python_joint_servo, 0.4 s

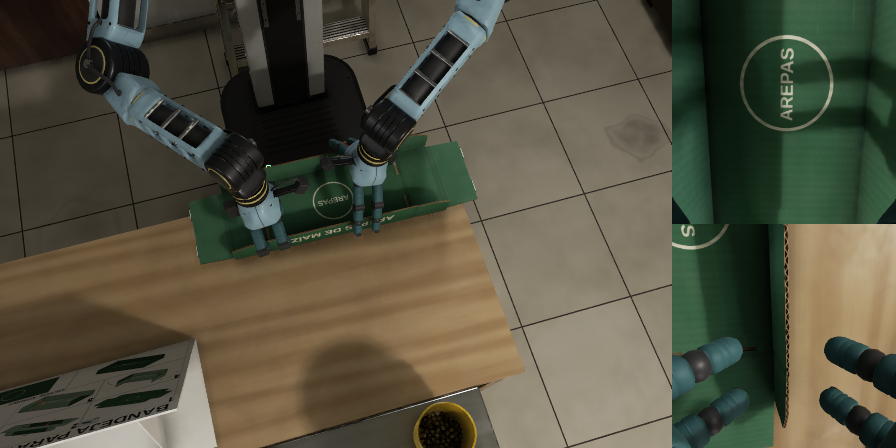R joints 55 28 -51 80 -124 89 -142, 585 -149 86, 19 15 -97, 98 -3 19, 46, tips 19 -31 115, 19 31 115, -19 31 114, -19 -30 114. L joints 86 19 -106 75 -80 60 -128, 522 14 47, 0 -26 -97, -100 2 0, 112, tips 18 94 113, 19 -94 113, -19 -92 114, -19 94 113. Torso joints 689. Base. Camera 997 -146 1165, -34 9 -93, 26 96 0
right.servo_j([0.964, 0.489, -0.883, 1.400, -2.168, 1.551, -2.473])
right.gripper.move(0.046)
right.move_thumb(0.019, -0.031, 0.115)
right.move_index(0.019, 0.031, 0.115)
right.move_middle(-0.019, 0.031, 0.114)
right.move_ring(-0.019, -0.030, 0.114)
left.servo_j([1.505, 0.324, -1.847, 1.309, -1.393, 1.056, -2.234])
left.gripper.move(0.112)
left.move_thumb(0.018, 0.094, 0.113)
left.move_index(0.019, -0.094, 0.113)
left.move_middle(-0.019, -0.092, 0.114)
left.move_ring(-0.019, 0.094, 0.113)
torso.move(0.689)
base.move(0.000, 0.000, 0.000)

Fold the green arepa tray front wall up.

right.servo_j([0.891, 0.633, -0.702, 1.322, -1.824, 1.601, -2.696])
right.gripper.move(0.063)
right.move_thumb(0.019, -0.040, 0.124)
right.move_index(0.019, 0.040, 0.123)
right.move_middle(-0.019, 0.040, 0.123)
right.move_ring(-0.019, -0.040, 0.123)
left.servo_j([1.501, 0.323, -1.846, 1.304, -1.391, 1.054, -2.239])
left.move_middle(-0.019, -0.093, 0.115)
left.move_ring(-0.019, 0.095, 0.112)
